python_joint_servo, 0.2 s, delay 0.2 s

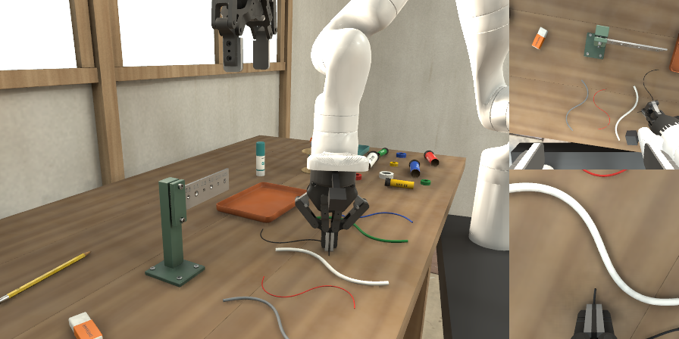R joints 50 32 10 111 -8 38 71, 362 -46 25, 0 0 -100, 96 27 1, 0. L joints 8 19 -30 72 9 91 143, 442 124 324, 0 0 -100, 0 -100 0, 85. Camera 244 605 329, 35 -90 -27, -93 -37 0
right.servo_j([0.876, 0.555, 0.174, 1.937, -0.148, 0.657, 1.236])
right.gripper.move(0.000)
left.servo_j([0.139, 0.334, -0.529, 1.254, 0.166, 1.596, 2.502])
left.gripper.move(0.085)

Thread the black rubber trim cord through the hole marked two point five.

right.servo_j([0.876, 0.557, 0.179, 1.934, -0.153, 0.660, 1.222])
left.servo_j([0.124, 0.322, -0.531, 1.276, 0.162, 1.572, 2.521])
